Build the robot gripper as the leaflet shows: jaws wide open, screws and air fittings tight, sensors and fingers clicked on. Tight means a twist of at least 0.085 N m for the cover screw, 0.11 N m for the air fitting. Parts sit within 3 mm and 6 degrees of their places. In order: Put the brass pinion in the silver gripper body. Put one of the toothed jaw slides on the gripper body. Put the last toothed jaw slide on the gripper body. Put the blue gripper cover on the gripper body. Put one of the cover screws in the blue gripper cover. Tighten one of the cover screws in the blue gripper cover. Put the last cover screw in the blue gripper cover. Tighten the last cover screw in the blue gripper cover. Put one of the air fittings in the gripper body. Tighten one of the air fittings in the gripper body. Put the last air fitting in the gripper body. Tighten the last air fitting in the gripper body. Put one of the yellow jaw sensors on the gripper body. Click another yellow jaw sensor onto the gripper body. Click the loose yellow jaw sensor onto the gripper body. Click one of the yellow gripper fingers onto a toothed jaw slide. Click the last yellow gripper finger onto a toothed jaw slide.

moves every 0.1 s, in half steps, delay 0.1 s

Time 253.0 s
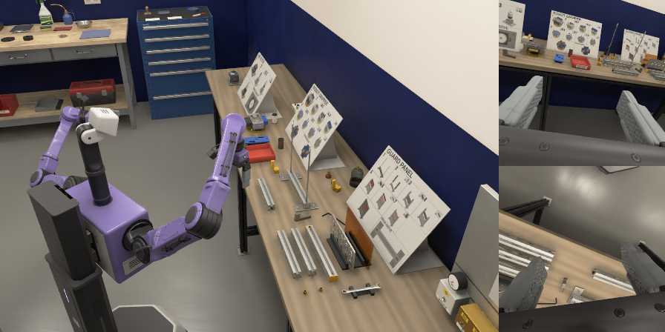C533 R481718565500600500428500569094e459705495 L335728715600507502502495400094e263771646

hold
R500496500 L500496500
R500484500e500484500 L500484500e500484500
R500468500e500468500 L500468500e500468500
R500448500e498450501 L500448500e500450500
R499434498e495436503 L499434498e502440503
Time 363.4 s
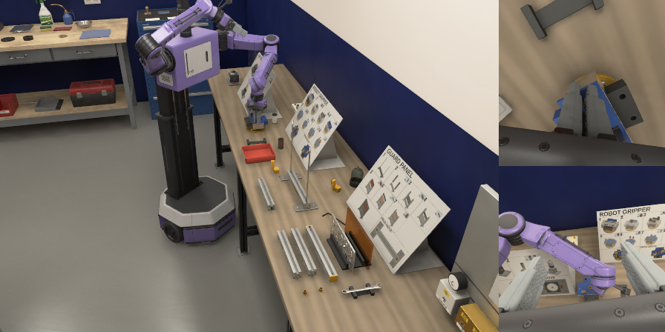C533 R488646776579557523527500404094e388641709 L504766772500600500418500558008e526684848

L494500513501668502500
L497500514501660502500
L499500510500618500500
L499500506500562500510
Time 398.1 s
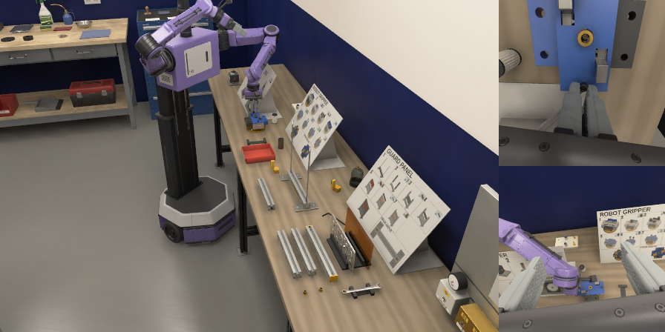C533 R488646776579557523527500404094e388641709 L500765803500600500400500506009e527679875

L512500492500668500500e500470486
L509500489500668500500e499472481
L507500488501668502500e499474477
L503500486500668500500
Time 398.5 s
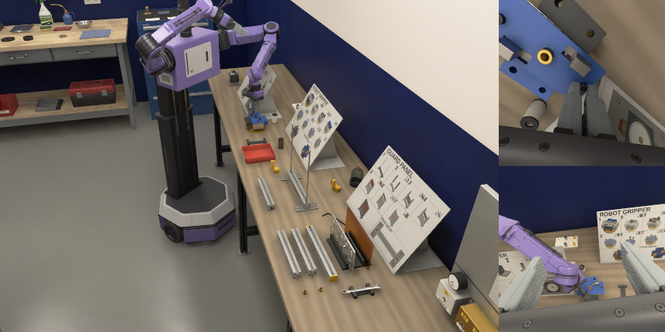C533 R488646776579557523527500404094e388641709 L502765802500600500441500581009e527674873

L500500486500660500500
L498500489500618500500
L498500494500562500510
L498500501500482500505
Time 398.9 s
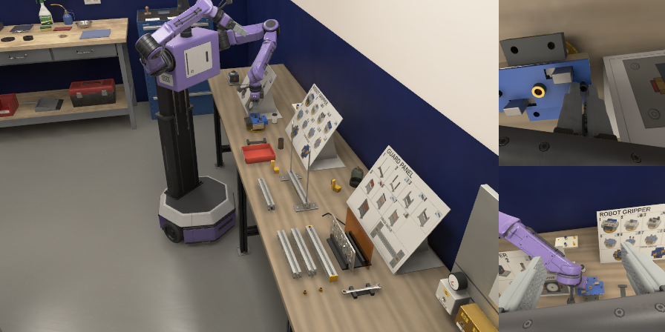C533 R488646776579557523527500404094e388641709 L503765800500600500515500599009e527670869

L498500508500412500500
L499500513500366500500
L497500514500344500500e502536528
L493500512500336500500
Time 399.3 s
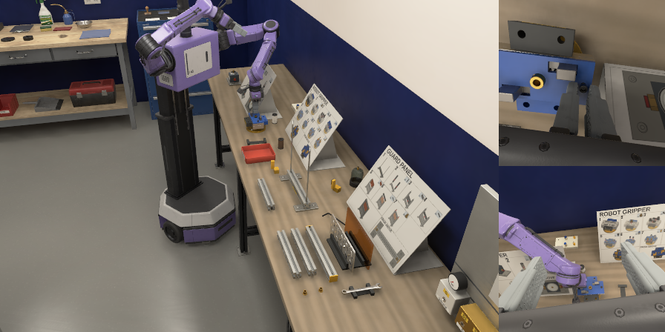C533 R488646776579557523527500404094e387641709 L502765800500600500485500599014e527671870

L491500511500334500500
L488500508499332498500
L487500506499332498500
L487500502500332500500
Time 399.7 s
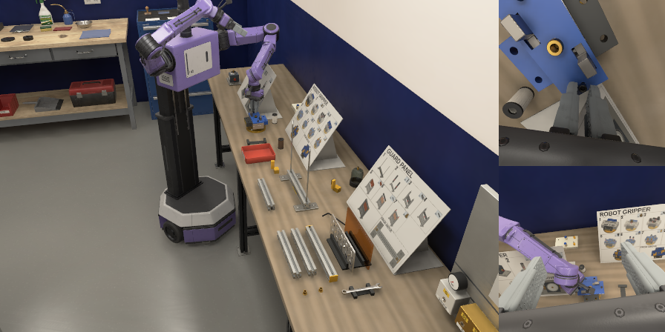C533 R488646776579557523527500404094e387641709 L501765802500600500409500542014e527676874

L487500502500340500500
L490500499500380500500
L494500499500438500486
L503500501500518500500
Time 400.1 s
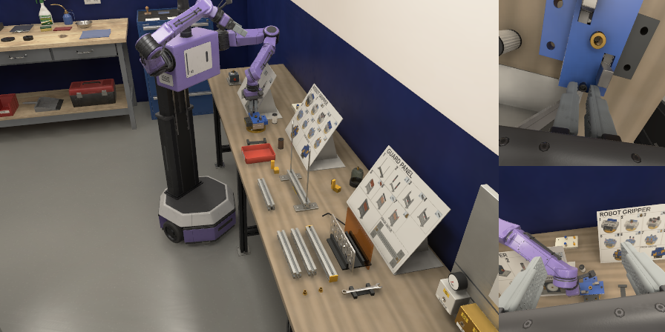C533 R488646776579557523527500404094e388641709 L499765802500600500406500466014e527680876

L507500500500588500500e501486502
L510500501500634500500
L513500498500656500500
L511500495500664500500
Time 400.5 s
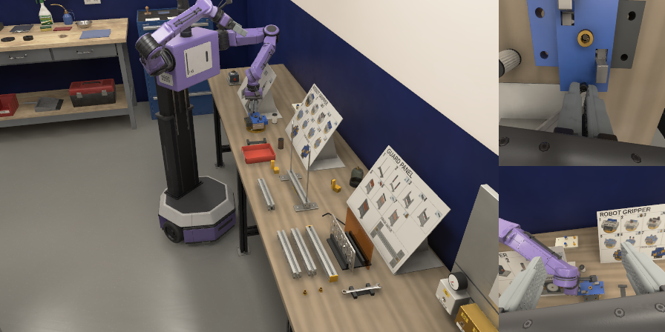C533 R488645776579557523527500404094e388641709 L500765803500600500400500496009e527679875

L512500492500668500500
L509500489500668500500e501470483
L507500488500668500500e499474481
L503500486500668500500
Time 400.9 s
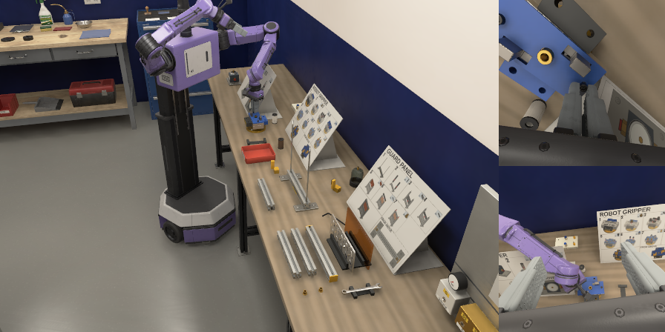C533 R488646776579557523527500404094e387641709 L502765802500600500441500581009e527674873

L501500487498660501500
L498500489500618500500
L498500494500570500500
hold
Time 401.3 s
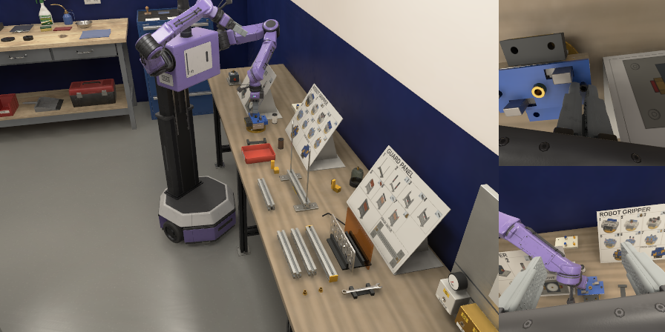C533 R488646776579557523527500404094e388641709 L503765800500600500515500599009e527670869

hold
hold
hold
L498500504500450500510
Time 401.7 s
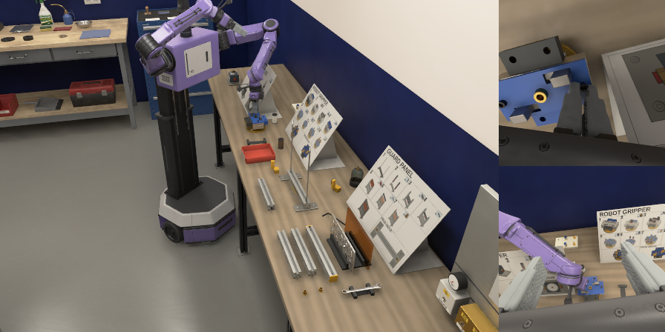C533 R488646776579557523527500404094e388641709 L503765799500600500523500597009e527669868

L498500508500400500506
L496500512500358500500
L497500514500342500500
L494500513500336500500e502536532
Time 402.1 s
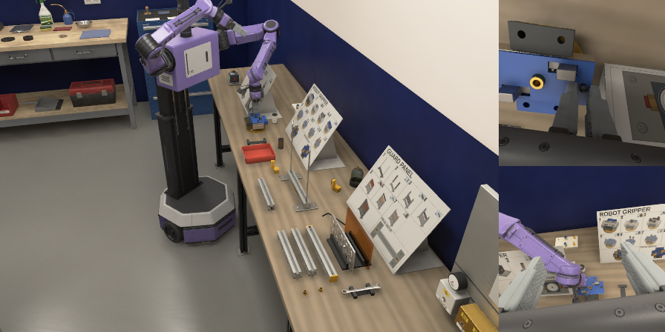C533 R488646776579557523527500404094e388641709 L502765800500600500485500599015e527671870

L492500510500334500500
L489500509500332500500
L487500506500332500500
L487500502499332498500
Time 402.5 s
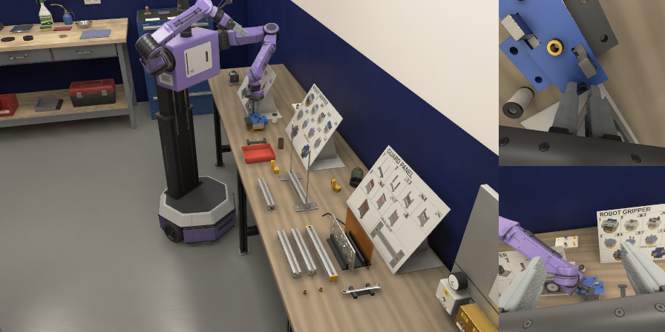C533 R488646776579557523527500404094e387641709 L501765802500600500414500552015e527676874

L487500499499340498500
L490500499500380500500
L494500499500438500485
L501500502500518500500
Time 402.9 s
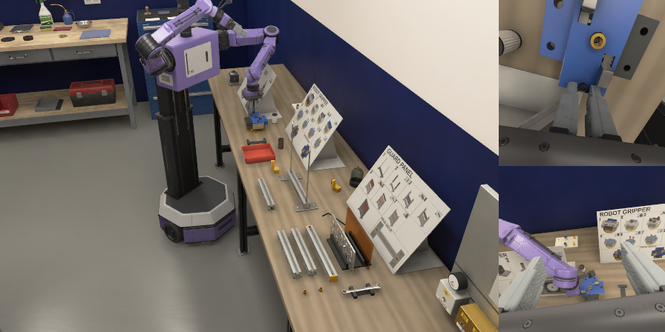C533 R488646776579557523527500404094e388641709 L499765802500600500406500466012e527680876

L506500501500588500500e499488496
L510500501500634500500
L513500498500656500500
L511500495500664500500
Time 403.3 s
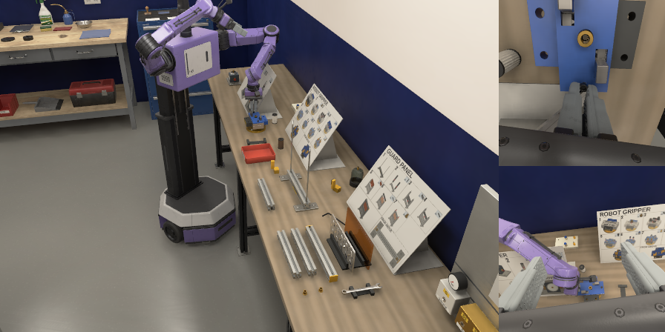C533 R488646776579557523527500404094e388641709 L500765803500600500400500506009e527679876

L512500492500668500500
L509500489500668500500e500468478
L507500488500668500500e499472477
L503500486500668500500e498474472
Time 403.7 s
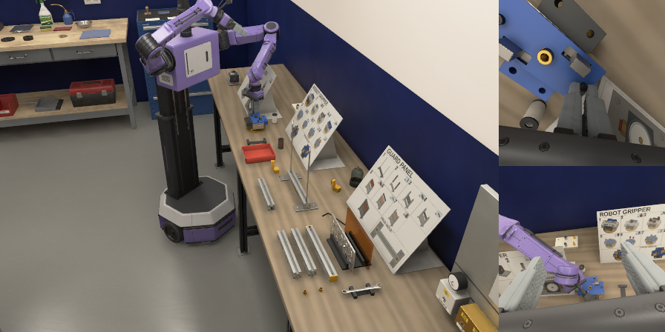C533 R488646776579557523527500404094e387641709 L502765802500600500441500581009e527674873

L501500487500660500500
L501500490500618500500
L498500494500562500510
L498500501500482500506
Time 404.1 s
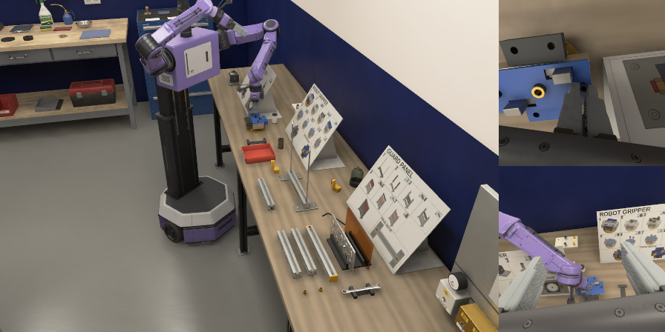C533 R488646776579557523527500404094e388641709 L503765800500600500515500599010e527670869

L500500507500414500500
L499500513500366500500
L497500514499344498500
L493500512499334498500e502536528
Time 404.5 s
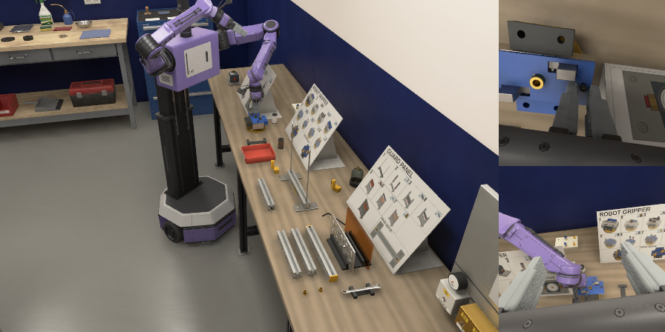C533 R488646776579557523527500404094e387641709 L502765800500600500485500599015e527671870

L491500511499332498500
L488500508500332500500
L487500506500332500500
L488500503500332500500
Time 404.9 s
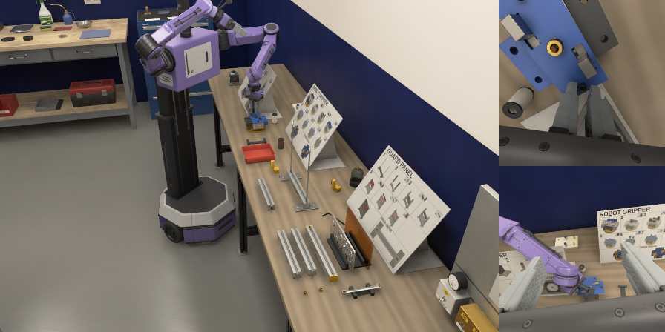C533 R488646776579557523527500404094e388642709 L501765802500600500414500551015e527676874

L487500502500340500500
L490500499500382500500
L494500499500438500485
L502500499500518500500
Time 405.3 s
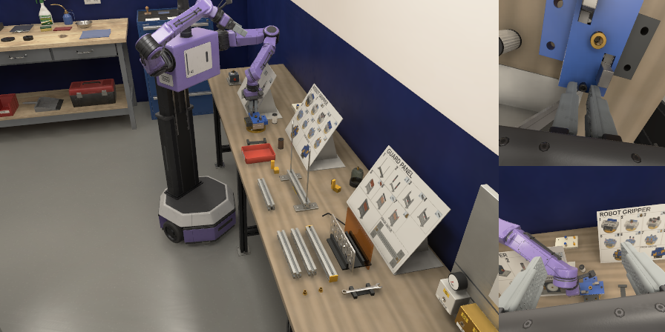C533 R488646776579557523527500404094e388642709 L499765802500600500406500466015e527680876

L507500500500588500500e501486497
L510500501500634500500
L512500497500658500500
L511500495500664500500
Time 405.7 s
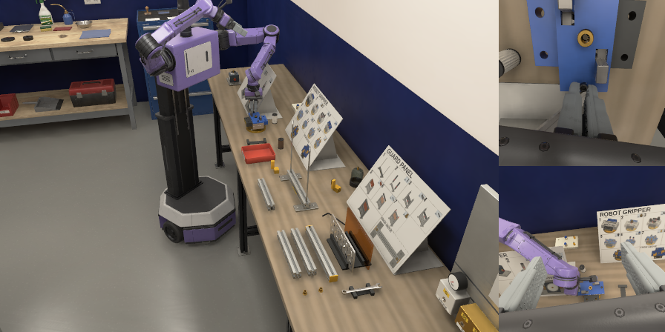C533 R488645776579557523527500404094e387641709 L500765803500600500400500495009e527679875

L512500492500668500500e500470486
L509500489500668500500e499474481
L507500488500668500500
L503500486500668500500
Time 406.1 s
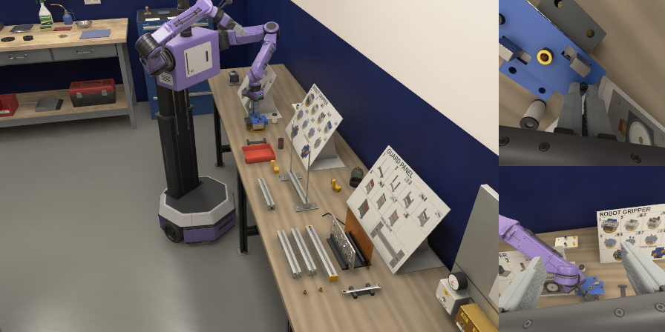C533 R488646776579557523527500404094e387641708 L502765802500600500442500581009e527674873

L500500486498660501500
L498500489500618500500
L498500494500562500510
L498500501500482500506
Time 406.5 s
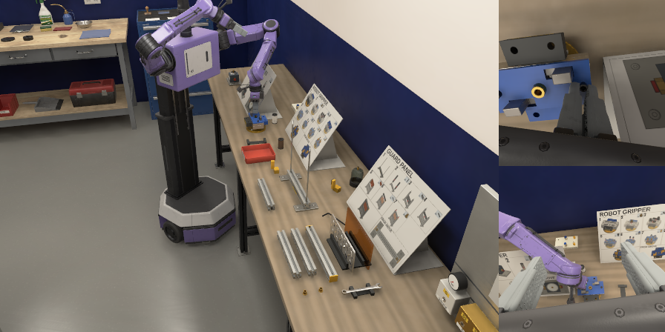C533 R488646776579557523527500404094e387641709 L503765800500600500510500599008e527669869

L498500508500412500500
L499500513500366500500
L497500514500344500500e502534528
L493500512500336500500
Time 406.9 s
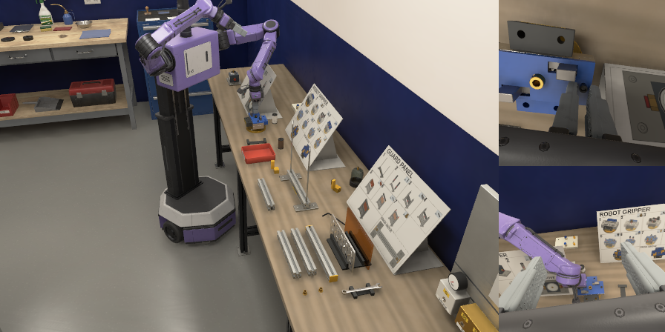C533 R488646776579557523527500404094e387641709 L502765800500600500485500599015e527670870

L491500511500332500500
L488500508499332498500
L487500506499332498500
L487500502499332498500
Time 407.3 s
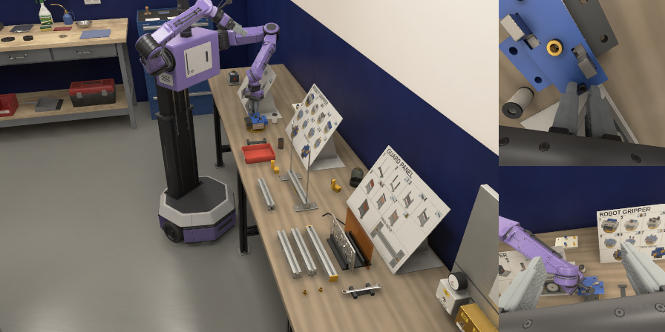C533 R488646776579557523527500404094e387641709 L501766802500600500409500542015e527676874

L488500501500340500500e501536512
L490500499500382500500
L496500501500438500485
L501500502500518500500
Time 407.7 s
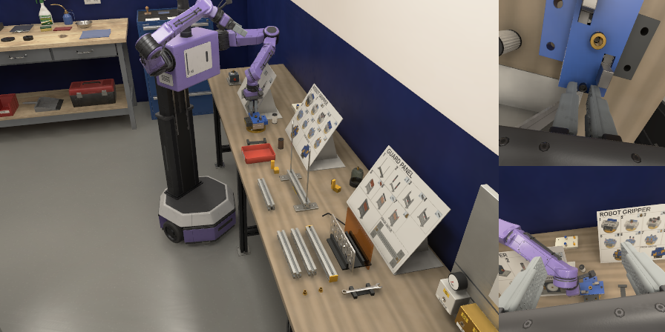C533 R488646776579557523527500404094e387641709 L499766802500600500406500466011e527680876

L506500501500586500500
L510500501500634500500
L513500498500656500500
L511500495500664500500
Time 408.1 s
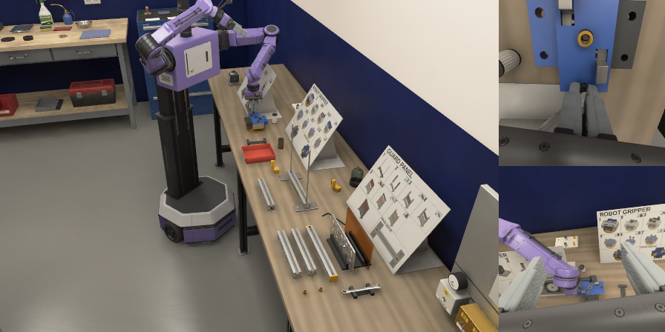C533 R488646776579557523527500404094e388641709 L500766803500600500400500506008e527679875

L512500492500666500500e500470486
L509500489500668500500e501470483
L507500488500668500500e499474477
L503500486500668500500
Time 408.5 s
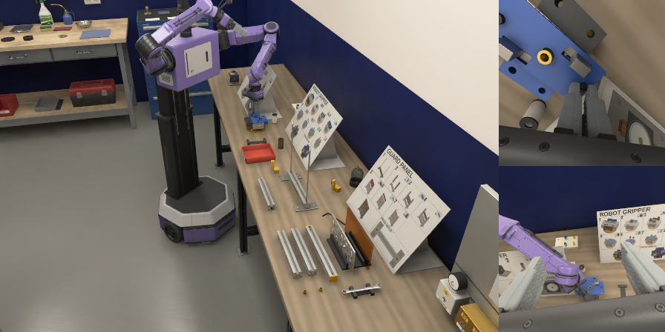C533 R488646776579557523527500404094e388641709 L502766802500600500441500581008e527674873

L501500487500660500500
L501500490500620500500
L498500494
hold
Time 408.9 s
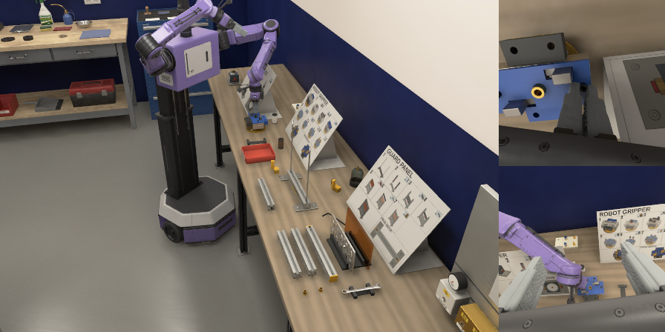C533 R488646776579557523527500404094e387641709 L503766800500600500515500599008e527669869

hold
hold
hold
L498500504500452500510
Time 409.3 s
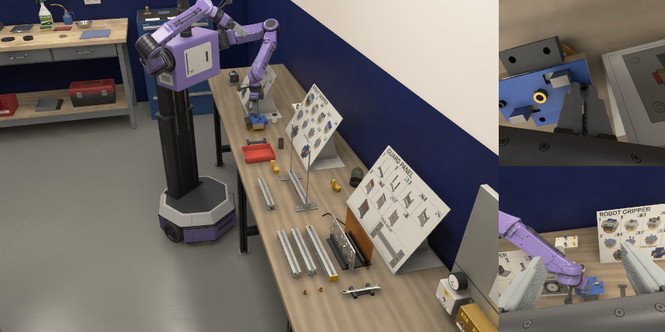C533 R488646776579557523527500404094e387641709 L503766800500600500523500597008e527669868

L498500508500402500506
L498500511498360501500
L497500514500340500500e502534532
L494500513500334500500
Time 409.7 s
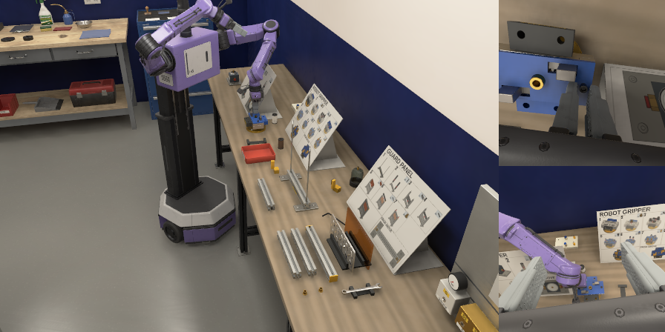C533 R488646776579557523527500404094e387641709 L502766800500600500485500599014e527670870

L491500511500332500500
L488500508500332500500
L487500506500332500500
L487500502500332500500
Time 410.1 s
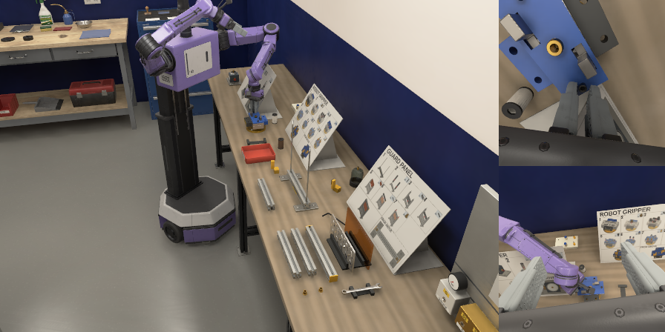C533 R488646776579557523527500404094e387641709 L501766802500600500414500551014e527676874

L487500502500340500500e501536512
L490500499500382500500
L496500501500438500485
L503500501500520500500
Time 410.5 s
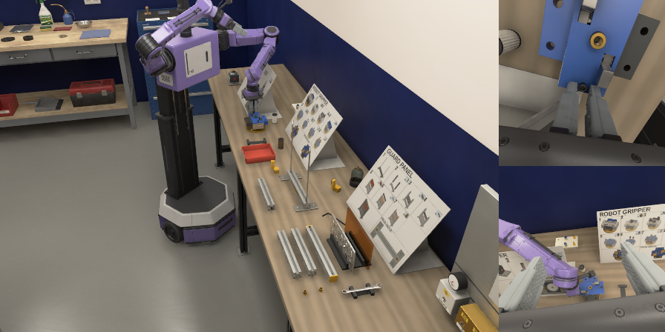C533 R488645776579557523527500404094e387641709 L499766802500600500406500466014e527680876

L507500500500588500500
L512500499500634500500
L512500497499656498500
L513500494499664498500
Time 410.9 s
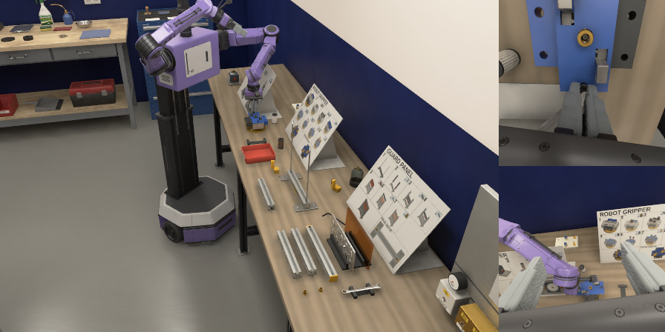C533 R488646776579557523527500404094e387641709 L500766803500600500400500496008e527679875

L512500492500668500500e499470481
L509500489500668500500e501470483
L506500487500668500500e500472478
L503500486500668500500
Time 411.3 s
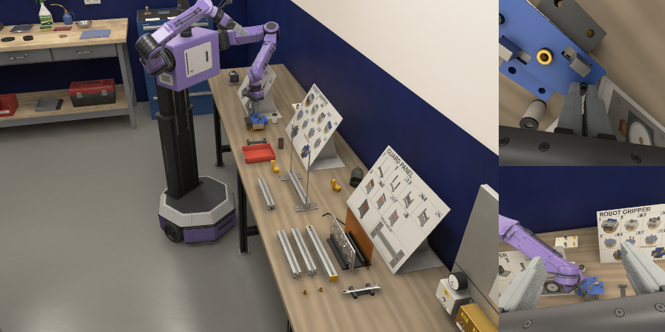C533 R488646776579557523527500404094e387641709 L502766802500600500441500581008e527674873

L500500486500660500500
L498500489500618500500
L498500494498562501510
L498500501498482501506
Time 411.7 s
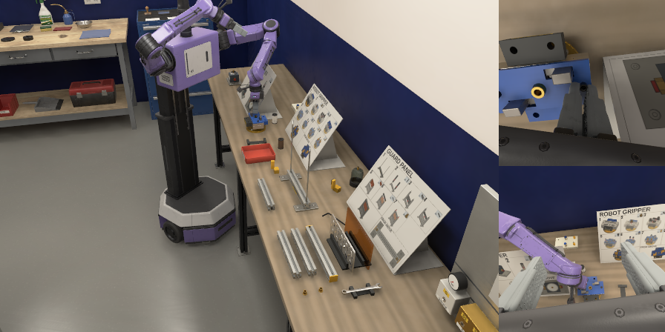C533 R488646776579557523527500404094e387641709 L503766800500600500515500599008e527669869

L498500508500412500500
L498500511500366500500
L497500514500344500500e501536526
L493500512500336500500
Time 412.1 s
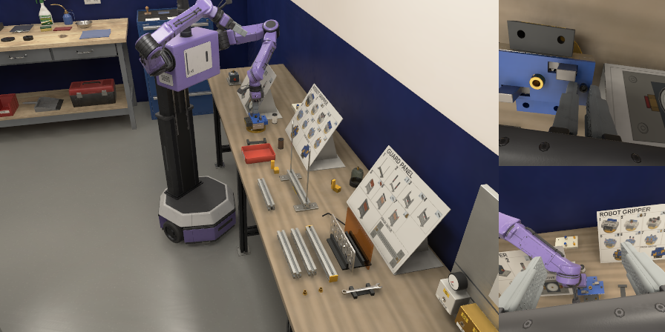C533 R488646776579557523527500404094e387641709 L502766801500600500475500597014e527670870

L491500511500332500500
L489500509500332500500
L487500506500332500500
L488500503500332500500
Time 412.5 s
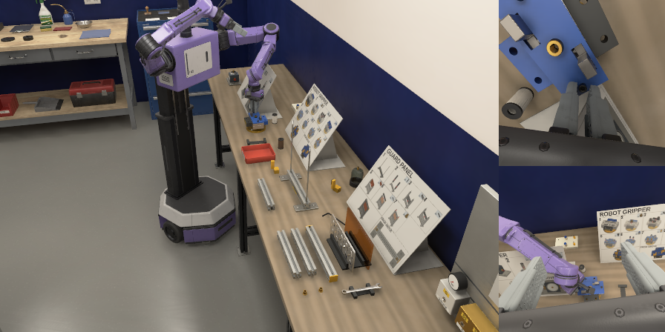C533 R488646776579557523527500404094e387641709 L501766802500600500414500552014e527676874

Re499500498 L486500500502340499500e500534507
L490500499500382500500
L494500499500438500486
L503500501500518500500
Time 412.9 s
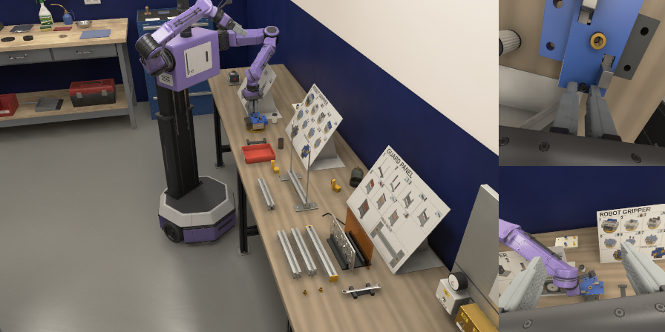C533 R488646776579557523527500404094e388641709 L499766802500600500406500466014e527680876

L506500501500586500500
L510500501500634500500
L513500498500656500500
L511500495500666500500
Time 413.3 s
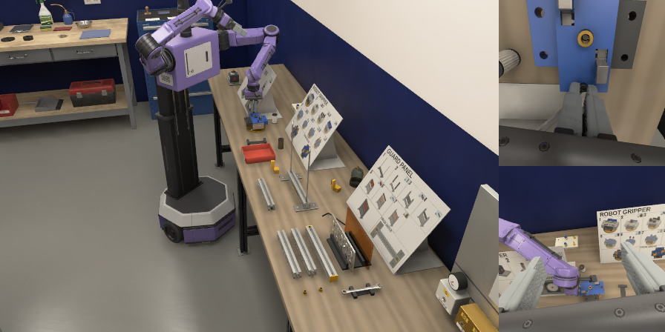C533 R488646776579557523527500404094e388641709 L500766803500600500400500506008e527679875

L512500492500668500500
L509500489500668500500e501474483
L507500488500668500500e499474477
L503500486498668501500
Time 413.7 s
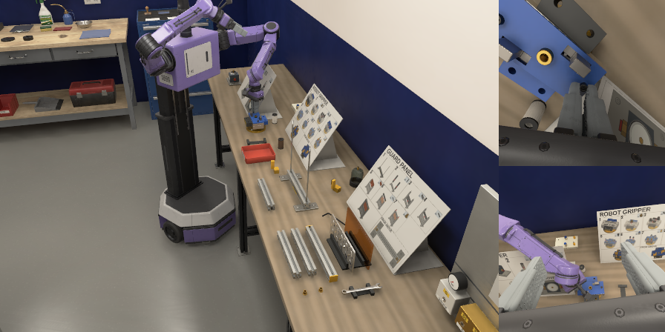C533 R488646776579557523527500404094e388641709 L502766802500600500442500581008e527674873

L501500487498660501500
L498500489498618501500
L498500494500562500510
L498500501500480500506
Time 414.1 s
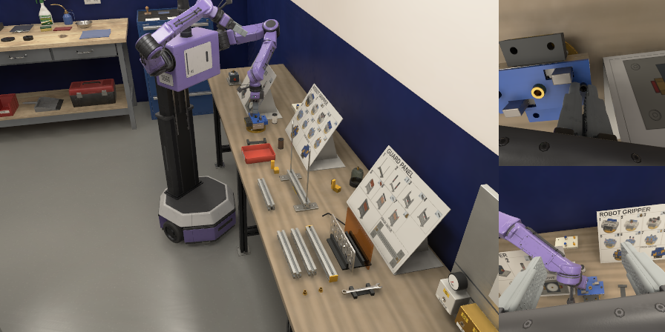C533 R488646776579557523527500404094e388641709 L503766800500600500515500599008e527669869

L500500507500412500500
L499500513500366500500
L497500514500344500500e502534532
L494500513500336500500
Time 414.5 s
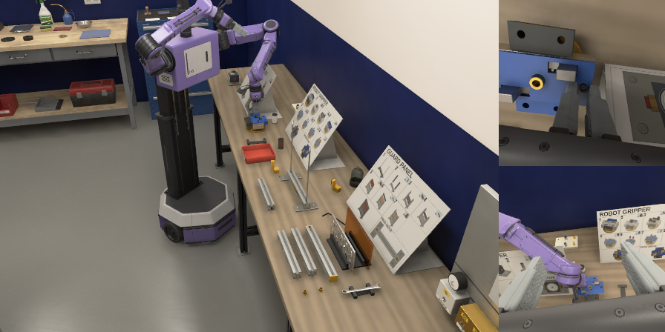C533 R488646776579557523527500404094e387641709 L502766800500600500485500599014e527670870

L491500511500332500500
L488500508500332500500
L487500506502332499500
L487500502502332499500
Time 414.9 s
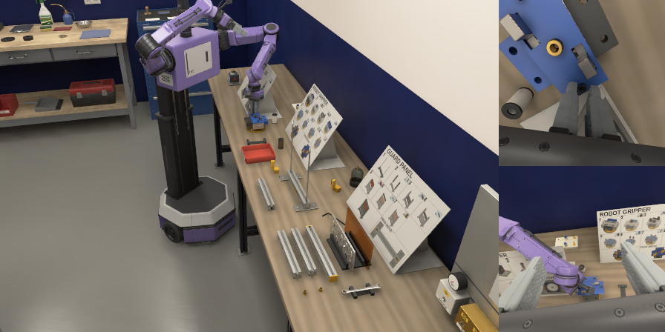C533 R488646776579557523527500404094e388641709 L501766802500600500409500542014e527676874

L487500499502340499500
L490500499499382498500e500528507
L494500499499438498486
L501500502500518500500
